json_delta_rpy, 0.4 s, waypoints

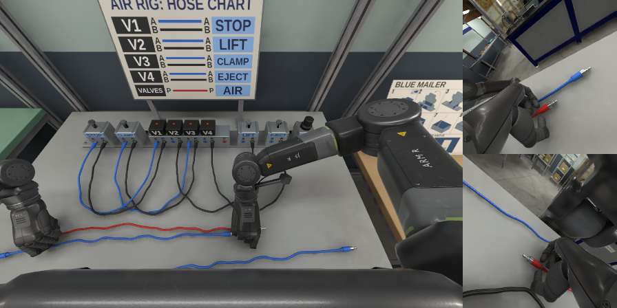R 187 -54 855, 0 0 -100, -100 -3 0, 9, tips 18 30 106, 18 64 107, 6 43 74, -10 40 66, -22 39 60. L 169 533 856, -1 0 -100, 96 28 -1, 10, tips 18 -29 106, 18 -65 107, 6 -43 74, -10 -40 66, -22 -39 59. Base. Head 0 54. Camera 68 2 1426, 58 0 -82, 0 -100 0

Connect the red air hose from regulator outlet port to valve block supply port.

{"right": {"position": {"x": 0.8, "y": 1.9, "z": 0.8}, "grip": 0.10, "thumb": {"thumb_x": 0.0, "thumb_y": -0.1, "thumb_z": 0.0}, "index": {"index_x": 0.0, "index_y": 0.0, "index_z": 2.0}, "middle": {"middle_x": 0.0, "middle_y": 0.2, "middle_z": 0.0}, "ring": {"ring_x": 0.0, "ring_y": 0.0, "ring_z": 0.1}, "little": {"little_x": 0.5, "little_y": 0.1, "little_z": -0.5}}, "left": {"position": {"x": 0.5, "y": -0.2, "z": -1.5}, "rotation": {"roll": 0.0, "pitch": -0.3, "yaw": 0.0}, "grip": 0.09, "thumb": {"thumb_x": 0.0, "thumb_y": -0.1, "thumb_z": 0.0}, "index": {"index_x": -0.3, "index_y": 0.2, "index_z": 0.5}, "middle": {"middle_x": -0.1, "middle_y": 0.1, "middle_z": -0.6}, "ring": {"ring_x": -0.1, "ring_y": 0.0, "ring_z": -0.6}, "little": {"little_x": 0.3, "little_y": 0.1, "little_z": -0.2}}, "base": {"forward": 0.1, "left": 0.0, "turn_left": 0.0}, "head": {"pan": -0.1, "tilt": -0.1}}
